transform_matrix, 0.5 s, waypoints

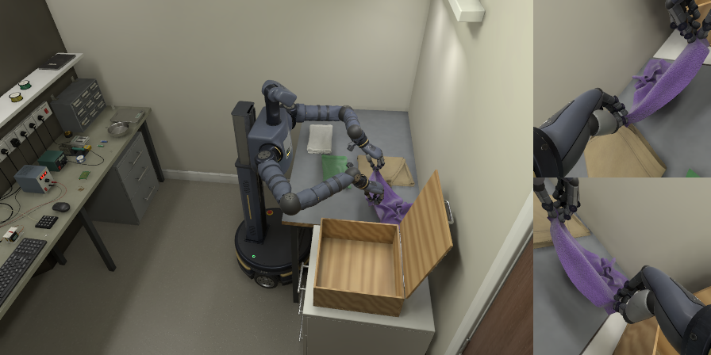R 593 -232 159, 10 1 -99, 90 42 9, 1, tips 16 34 124, 21 49 125, 3 50 124, -12 47 122, -28 49 109. L 573 -1 158, 10 0 -99, -96 26 -10, 0, tips 16 -51 123, 22 -66 125, 3 -65 124, -13 -61 122, -27 -63 109. Base. Camera 547 -1622 1517, -24 70 -67, 96 27 -7
right matrix: -0.422 0.901 0.100 0.593 0.906 0.423 0.007 -0.232 -0.036 0.094 -0.995 0.159; gripper: 0.001; thumb: 0.016 0.034 0.124; index: 0.021 0.049 0.125; middle: 0.003 0.050 0.124; ring: -0.012 0.047 0.122; little: -0.028 0.049 0.109
left matrix: -0.257 -0.961 0.101 0.573 -0.966 0.259 0.004 -0.001 -0.030 -0.097 -0.995 0.158; gripper: 0.000; thumb: 0.016 -0.051 0.123; index: 0.022 -0.066 0.125; middle: 0.003 -0.065 0.124; ring: -0.013 -0.061 0.122; little: -0.027 -0.063 0.109
base: 0.000 0.000 0.000

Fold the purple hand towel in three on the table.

right matrix: -0.420 0.901 0.106 0.593 0.907 0.422 0.007 -0.234 -0.038 0.099 -0.994 0.163; gripper: 0.000; thumb: 0.020 0.070 0.105; index: 0.018 0.026 0.113; middle: 0.005 0.040 0.119
left matrix: -0.257 -0.961 0.102 0.574 -0.966 0.259 0.004 -0.002 -0.031 -0.097 -0.995 0.163; thumb: 0.020 -0.083 0.103; index: 0.020 -0.044 0.117; middle: 0.005 -0.059 0.121; little: -0.028 -0.063 0.109
